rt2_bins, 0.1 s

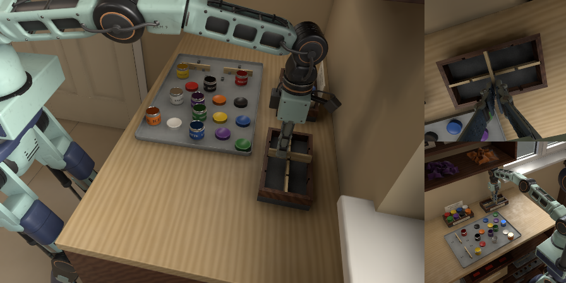R 735 -2 78, 1 -1 -100, -10 -99 1, 5. Base. Camera 613 -589 637, -7 72 -69, 99 12 3

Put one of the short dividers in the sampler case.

0 128 127 127 128 128 128 255 128 128 128
